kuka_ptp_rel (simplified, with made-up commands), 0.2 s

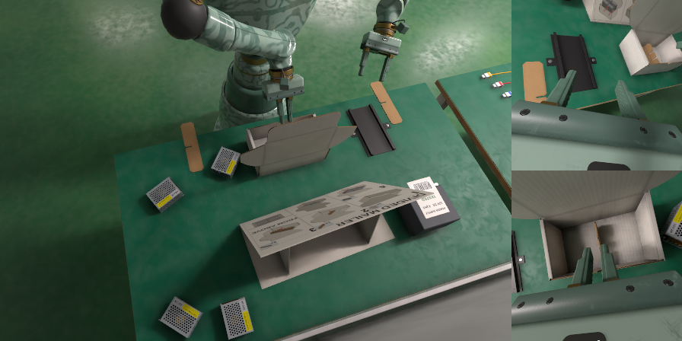R joints 104 9 -127 116 -157 81 100, 445 -36 933, 56 1 -83, 1 -100 0, 14. L joints 0 92 -47 135 -32 -27 -58, 356 287 936, 72 -42 -56, -40 -90 18, 62. Torso joints 368. Base. Camera 946 -296 1737, -41 14 -90, 27 96 3

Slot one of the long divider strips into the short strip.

L: PTP_REL {A1 -2.67, A2 1.11, A3 -2.51, A4 0.91, A5 10.95, A6 -11.29, A7 0.05}
